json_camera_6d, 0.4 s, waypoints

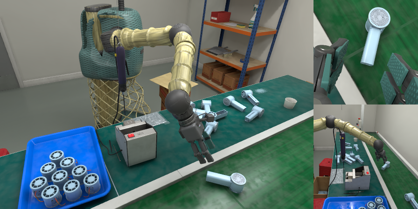R 186 178 761, 50 81 31, -29 49 -82, 60. Camera 672, 2 -85 -52
{"arm": {"position": [0.186, 0.178, 0.761], "rotation": [0.815, -0.321, -0.483, -0.291, 0.494, -0.819], "gripper": 0.060}}

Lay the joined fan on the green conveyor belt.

{"arm": {"position": [0.181, 0.165, 0.759], "rotation": [0.817, -0.317, -0.482, -0.290, 0.496, -0.819], "gripper": 0.060}}
